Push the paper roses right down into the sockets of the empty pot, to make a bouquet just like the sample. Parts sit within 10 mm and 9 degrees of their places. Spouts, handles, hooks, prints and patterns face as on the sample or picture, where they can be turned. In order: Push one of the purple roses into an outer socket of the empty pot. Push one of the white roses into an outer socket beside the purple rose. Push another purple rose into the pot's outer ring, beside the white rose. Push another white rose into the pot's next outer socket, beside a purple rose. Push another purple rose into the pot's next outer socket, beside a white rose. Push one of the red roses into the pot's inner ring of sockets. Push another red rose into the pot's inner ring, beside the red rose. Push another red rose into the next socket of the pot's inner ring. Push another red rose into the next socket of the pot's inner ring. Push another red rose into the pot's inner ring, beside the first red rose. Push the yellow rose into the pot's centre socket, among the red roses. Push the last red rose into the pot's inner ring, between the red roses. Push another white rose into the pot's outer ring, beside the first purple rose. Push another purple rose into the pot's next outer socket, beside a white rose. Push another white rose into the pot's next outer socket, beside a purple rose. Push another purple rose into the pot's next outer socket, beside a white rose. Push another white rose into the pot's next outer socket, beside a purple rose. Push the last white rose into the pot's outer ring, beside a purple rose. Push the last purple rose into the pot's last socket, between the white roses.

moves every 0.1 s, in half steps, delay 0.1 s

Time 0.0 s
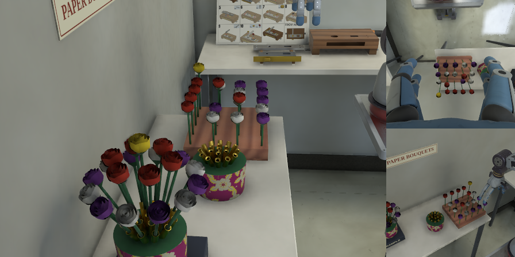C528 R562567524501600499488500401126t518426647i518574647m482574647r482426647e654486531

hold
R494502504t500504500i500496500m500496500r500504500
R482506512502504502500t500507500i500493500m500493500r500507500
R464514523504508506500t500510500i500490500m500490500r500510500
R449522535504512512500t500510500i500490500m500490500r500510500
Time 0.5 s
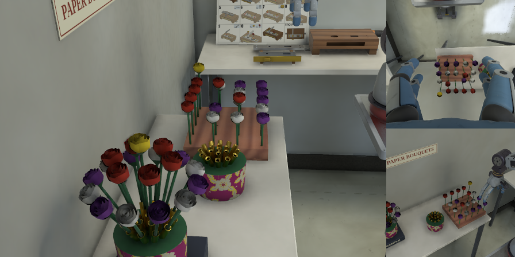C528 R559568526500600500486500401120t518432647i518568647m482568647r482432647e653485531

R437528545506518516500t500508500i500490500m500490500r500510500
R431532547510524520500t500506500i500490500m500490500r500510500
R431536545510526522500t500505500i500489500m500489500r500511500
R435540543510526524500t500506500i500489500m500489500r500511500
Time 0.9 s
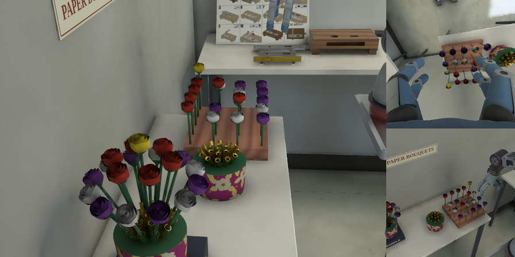C528 R546574535489599506473503404097t518442647i518555647m482555647r482445647e645484530

R439542541512528524500t500507500i500489500m500489500r500511500
R443544535512528524500t500508500i500489500m500489500r500511500
R447550533512526524500t500508500i500489500m500489500r500511500
R449554533512526524500t500508500i500489500m500489500r500511500
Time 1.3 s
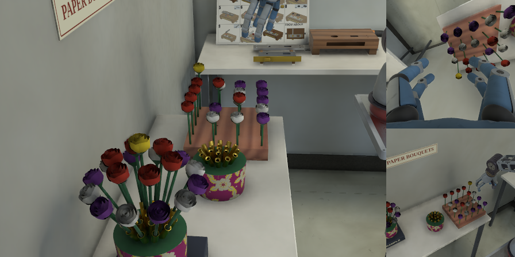C528 R534583543476596517454504411075t518451647i518542647m482542647r482458647e636484530

R451564529512526524500t500508500i500489500m500489500r500511500
R454574527510528524500t500508500i500495500m500495500r500505500
R464580521510524522500t500509500i500494500m500494500r500506500
R474578514508520518500t500510500
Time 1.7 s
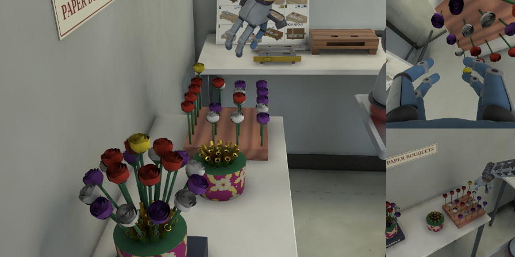C528 R524596550466589530438503422054t518461647i518532647m482532647r482468647e624484530

R484568504506514514500t500501499i500496499m500496499r500504499
R492552500502508510500t500510497i500483495m500483495r500517495
R498532500502504506500t500503500i500500499m500500499r500500499
R502516502t500504501i500503501m500503501r500497501
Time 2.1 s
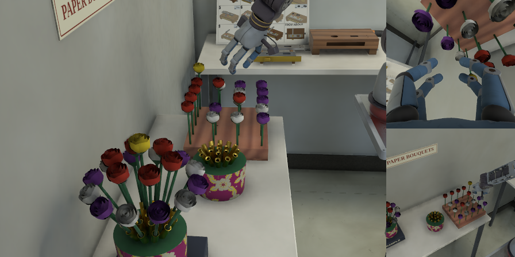C528 R521609551462585536431500428034t518471645i518521645m482521645r482479645e611486529

R500506500t500500501i500508502m500508502r500492502
hold
hold
hold
R502518502
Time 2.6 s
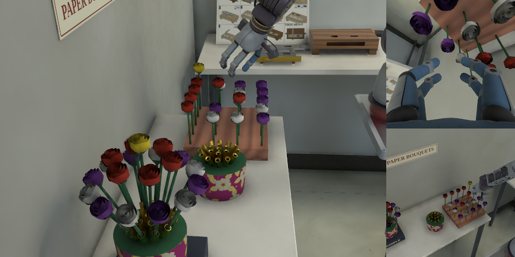C528 R521610551462585537431500428040t518472646i518528646m482528646r482472646e609487529

R504538502
R504550502
R506544502
R502530502
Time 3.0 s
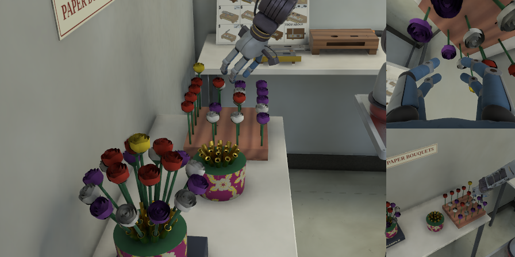C528 R522616552462585537431500428040t518472646i518528646m482528646r482472646e604488529

hold
R500502500
hold
hold
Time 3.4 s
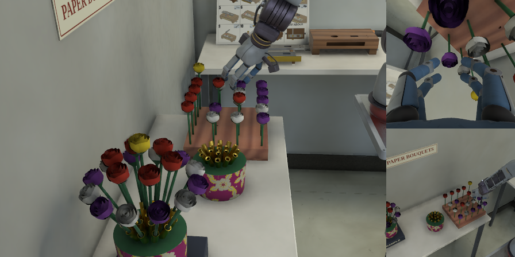C528 R522620552462585537431500428040t518472646i518528646m482528646r482472646e601489529

R502502502t500501500i500499500m500499500r500501500
Rt500505500i500495500m500495500r500505500
R502502502
Rt500505500i500495500m500495500r500505500
Rt500501500i500499500m500499500r500501500
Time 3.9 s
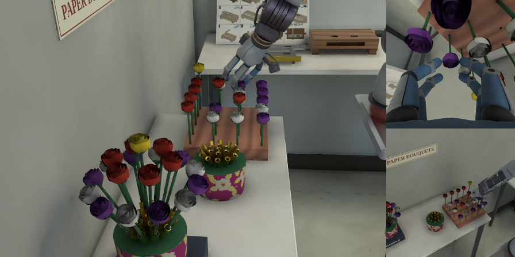C528 R523620552462585537431500428033t518476646i518525646m482525646r482475646e600489529

Rt500504499i500494499m500494499r500506499
R500498500t500507498i500489497m500490497r500510497
R500494500t500509497i500487496m500487496r500513496
R500480500m500491497r500509497
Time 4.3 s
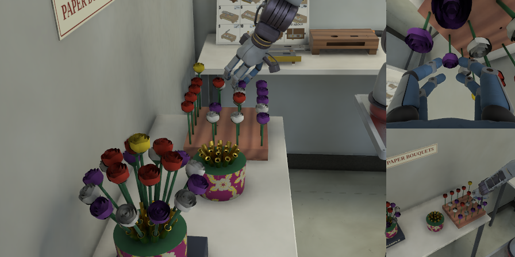C528 R523620552462585537431500428027t518478646i518521646m482516645r482484645e601489529

R500462500t500510497i500487496m500494498r500506498
R502434500
R502412500t500509498i500489497m500499500r500501500
R500394496500498498500t500506499i500491498m500503502r500497502
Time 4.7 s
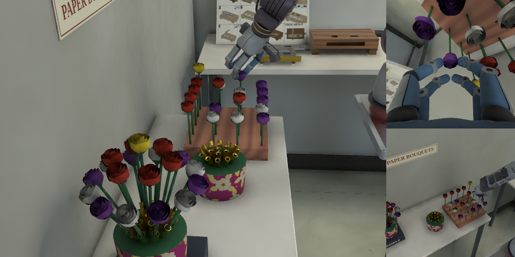C528 R523610552462585537431500428023t518480646i518520646m482509642r482491642e608487529

R496390490500496496500t500504499i500494499m500505502r500495502
R483400466500494494500t500502499i500496499m500506502r500494502
R469416441500490490500i500498500m500506502r500494502
R456440417502486488500t500501500m500505502
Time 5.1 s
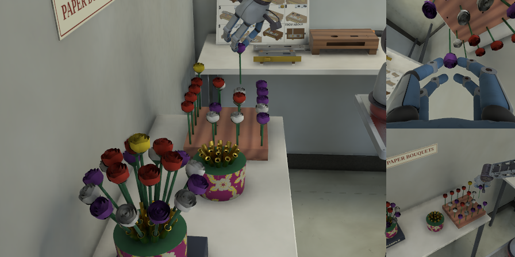C528 R520589548463586536433502426023t518480646i518519646m482514644r482486644e623484529

R450456407502484486500i500499500m500504501r500496501
R446472401502482486500t500501500
R444478399500482486500t500501500i500499500
R446486397500480484500m500501501r500498501
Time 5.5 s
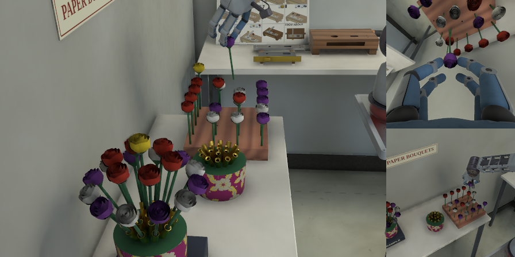C528 R510581529467589533443509418024t518480647i518520647m482518646r482482646e617485526

R444492397500480484500
R446498397502480484500i500499499m500501500
R446502397502478482500
R446506397502478482500
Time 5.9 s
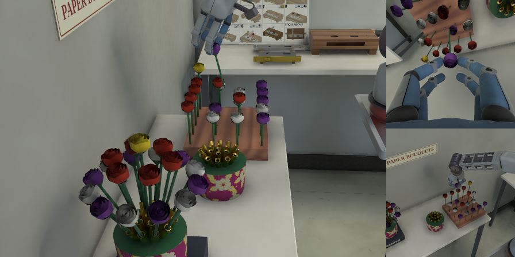C528 R499579507474592530456516412025t518480647i518521647m482519646r482480647e602489519

R446508397500478482500i500499500m500501500
R448512397500480484500t500500499
R450516397500480484500
R452520395502480486500i500499500
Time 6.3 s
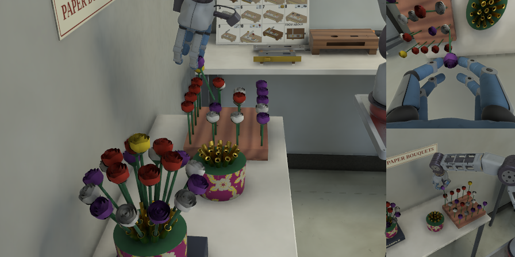C528 R489581486482595527472521406026t518479646i518521647m482520646r482480647e586498508

R452524397502482486500t500503500i500496499m500497500r500503499
R454530397500484486500t500507499i500491497m500492498r500508497
R458538401500484488500t500509497i500487495m500488496r500512495
R468546413500486490500t500506498i500490497m500493498r500506498
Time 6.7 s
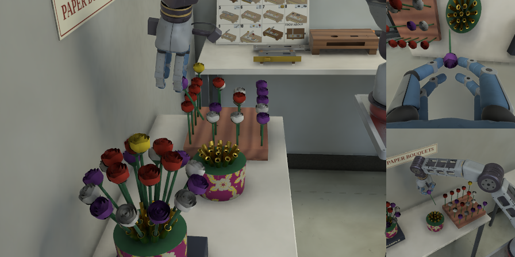C528 R479587464489596526487524404023t518481646i518520646m482515645r482485645e571512495

R481552428500490492500t500504498i500494498m500501500r500499500
R495550458500494496500t500502499i500496499m500505502r500495502
R508542484500496498500i500498500m500506502r500494502
R510524500t500501500i500499500m500505501r500495502
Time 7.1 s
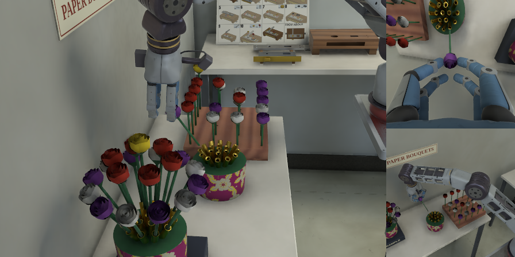C528 R476597452492596526495525403023t518481646i518519646m482514645r482486644e562526485

R504512502m500504501r500496501
Ri500499500r500497501
R500500502t500501500m500502501
hold
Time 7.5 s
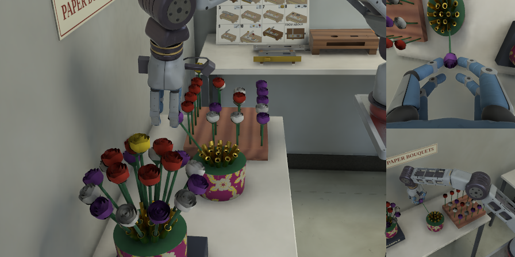C528 R477599452492596525495525403024t518480646i518520646m482518646r482482646e563525485

R500500500t500501500r500499500
Rt500500499i500499500m500501500
R494506504498500500500r500499500
R492510510t500501500m500501500
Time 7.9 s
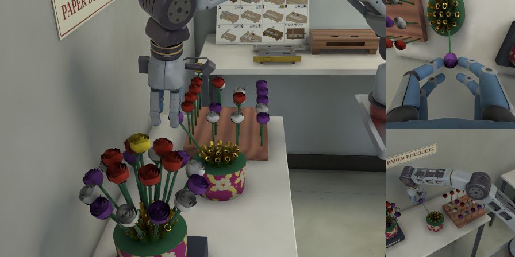C528 R477599452492596525495525403025t518480646i518521647m482519646r482481646e563525485

R494514510498502500500t500502500i500497499m500499500r500501500
R502510504t500506499i500492497m500493498r500507498
R504510502t500507498i500490496m500491497r500509497
R506508502t500504499i500493498m500495499r500504499
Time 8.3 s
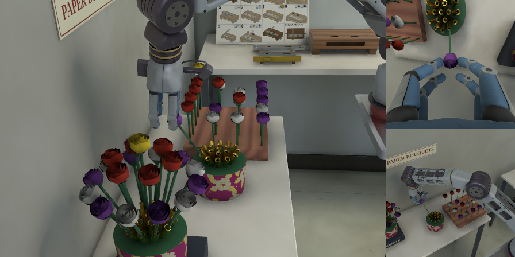C528 R477601454492597524494524403023t518480646i518520646m482516645r482484645e562525486

R504508502i500495499m500500501
Rt500503499i500497499m500503501r500497501
Rt500502500i500498500m500504501r500496502
hold
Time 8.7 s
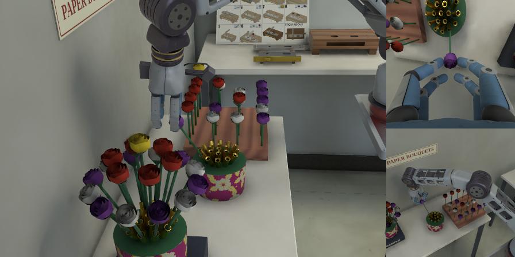C528 R477603454492597524494524403023t518481646i518519646m482514645r482486645e563524487

Ri500499500m500503501r500497501
Rt500501499
Rt500502499i500496499m500500499r500500499
R500502500t500506498i500491497m500494498r500506498
R502504500t500510497i500486495m500489496r500511496
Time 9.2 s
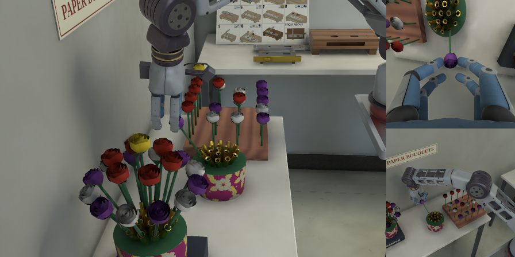C528 R477603454492597524494524403024t518480646i518520646m482517646r482483646e563524487

R504506502
R504508502t500510497i500487496m500493498r500507498
R504510502
hold
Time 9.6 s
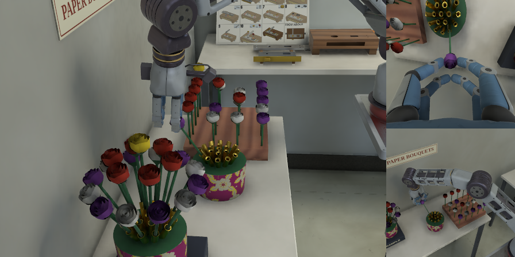C528 R478604454492597524494524403020t518482646i518518646m482507642r482493642e563524487

R502504500
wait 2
Rt500506498i500491498m500499500r500501500
R498502500t500502499i500497499
R498498500t500499500i500501500m500501500r500499500
R496492500
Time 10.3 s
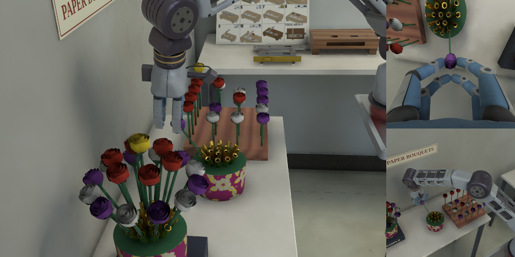C528 R478604454492597524494524403019t518483646i518517646m482507643r482493643e563524487

R490476500t500499500i500501500m500501500r500499500
R482462504t500499500i500501500m500502500r500498500
R484460520t500497500i500503500m500503500r500497500
R493468534t500493500i500507500m500512502r500488502
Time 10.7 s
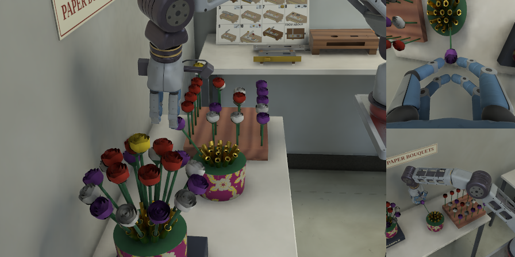C528 R476600455492597524494524403022t518481646i518519646m482508643r482492643e562525487

R501488530t500491500i500509500m500516503r500484503
R506510516t500494500m500515503r500485503
R510522508i500503501r500490502
R512520506m500505501
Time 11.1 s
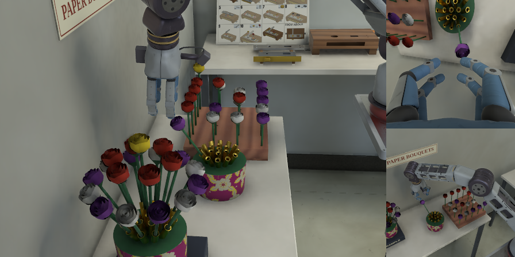C528 R476597460492597524494524403039t518472646i518527646m482523646r482477646e563522490

R512524506
R512526504
R510522504i500502501m500501500r500499500
R508516502
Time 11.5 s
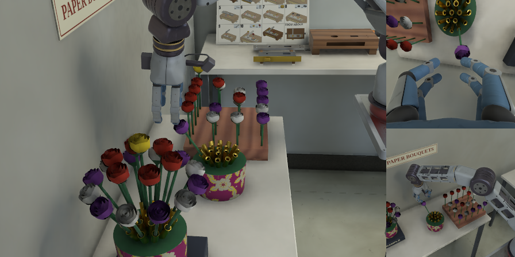C528 R478601461492597524494523403039t518472646i518527646m482527647r482473646e564520491

R504510502
hold
Ri500502501
hold
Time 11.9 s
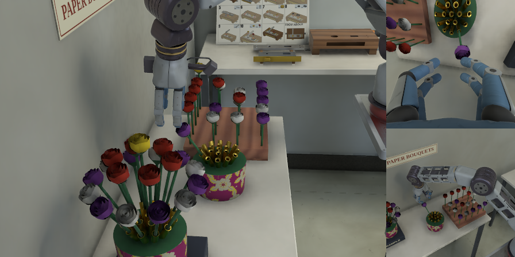C528 R479602461492597524494523403039t518472646i518527646m482528647r482472646e565519491

R502502500i500503501
R498492502
R496480508500500504500
R507478534498504510500i500500499
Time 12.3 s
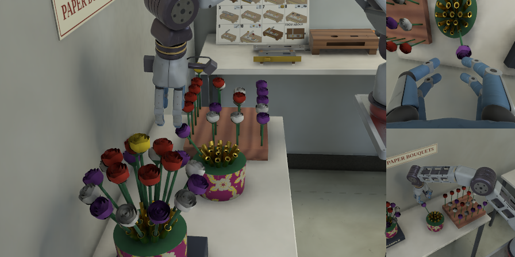C528 R478602462492597524494523403042t518472646i518530647m482528647r482472646e565519491

R525486564496508518500i500499499
R540504583494514526500i500498500
R550516587493516530500i500499500
R552524585491516532500
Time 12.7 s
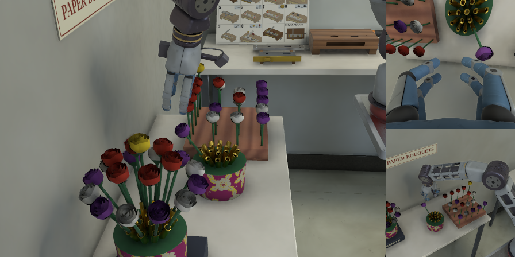C528 R484600475479595522484519403041t518472646i518529647m482528647r482472646e574508499

R552530583491516532500
R552540581493516532500
R549546577493516532500
R543554565494512526500
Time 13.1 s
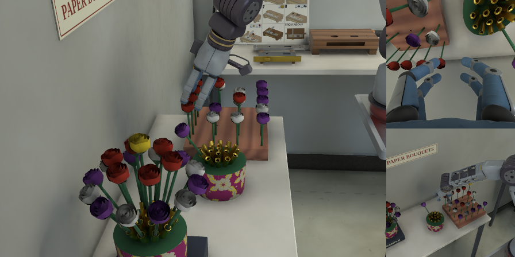C528 R494607492460590520470507405040t518472646i518528647m482528647r482472646e588496509

R535558549494510520500
R518556526
R506544510498502506500
R500528500
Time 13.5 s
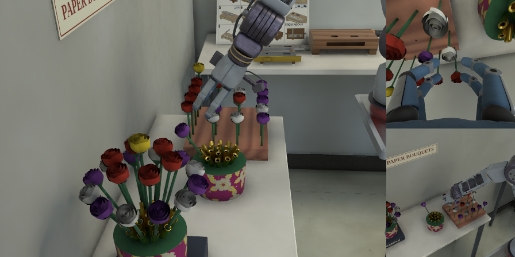C528 R499618500451585519464500407040t518472646i518528647m482528647r482472646e591494512

R500510500
R500502500
hold
hold
hold
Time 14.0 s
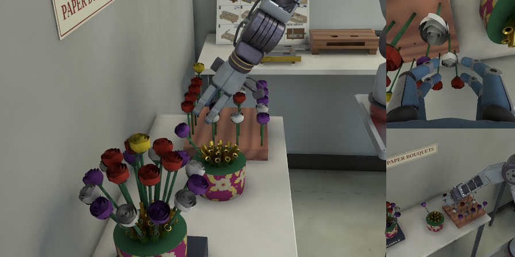C528 R500620500450585519464500407040t518472646i518528647m482528647r482472646e589496511

R500502502t500503500i500497500m500497500r500503500
R502504504t500505500i500495500m500495500r500505500
Rm500495500
R502500502t500505500i500495500m500495500r500505500
Rt500502499i500497499m500497499
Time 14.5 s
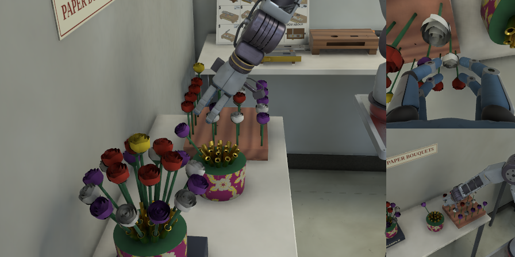C528 R500621501450585519464500407031t518477646i518524646m482523647r482476646e589496511

Rt500505499i500492498m500492498r500508498
R500498500t500509497i500487496m500487496r500512496
R500494500i500487496r500512496
R500480500t500509497i500487496m500492497
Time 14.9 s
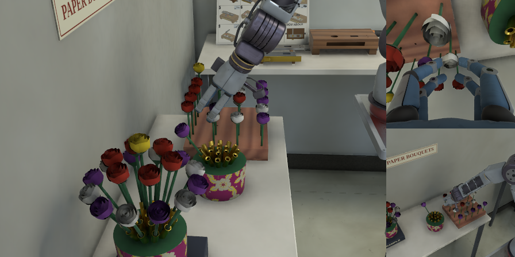C528 R500620501450585519464500407025t518480646i518520646m482513644r482486644e589495512

R500464498t500509498i500488497m500496499
R500436494502498498500t500507499i500491498m500501501r500499501
R496418484504494494500t500504499i500494499m500504502r500495502
R487412458508486488500t500503499i500496499m500506502r500494502
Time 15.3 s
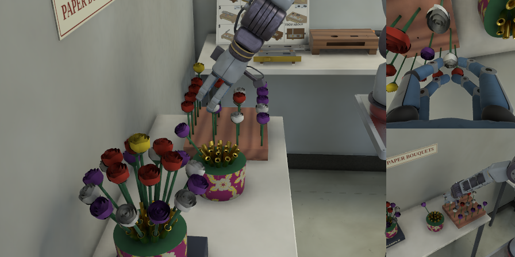C528 R500611500451585519465501406022t518481646i518519646m482509643r482490643e594493513

R479424430512478484500t500502499i500498499m500506502r500494502
R476442410514472480500t500501500i500499500m500505502r500495502
R474458404514470480500m500504502
R472472405514470478500t501500500i500499500m500503501r500497501
